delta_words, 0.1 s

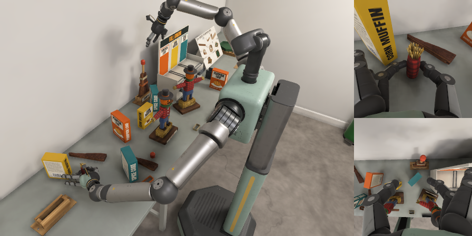R -119 611 1463, -38 91 17, 44 2 90, 62, tips 0 -41 145, 23 102 129, 0 39 147, -23 102 129. L -412 1047 809, -53 35 77, 82 0 57, 24, tips 0 22 144, 23 -99 132, 0 -19 146, -23 -96 135. Base. Camera 1095, 4 63 77, 100 -6 0

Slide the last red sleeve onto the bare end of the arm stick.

R right 0 tipaway 0 open 1t500500500i500500500m500500500r500500501 L left 1 up 1 near 1 close 15t500481492i500506505m500529487r500505503 B500500500
